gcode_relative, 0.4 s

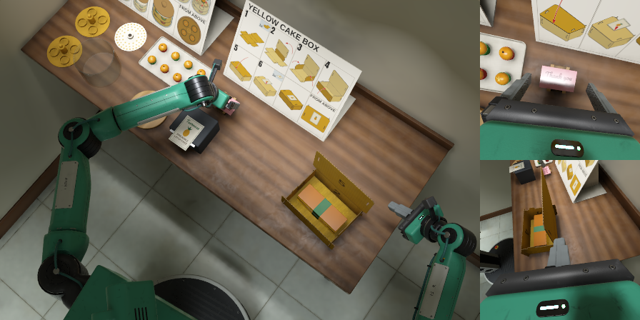R 666 -420 219, 22 74 -64, 96 -29 0, 0. L 787 205 77, 40 -5 -91, -12 -99 0, 108. Base. Camera 201 -279 1670, 25 19 -95, 49 -87 -5

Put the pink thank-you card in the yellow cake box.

T1 G91 G1 X0.0 Y0.0 Z0.0 A0.0 B0.0 C0.0 S0.1
T2 G91 G1 X12.7 Y-0.7 Z-40.8 A0.5 B0.4 C0.1 S107.9
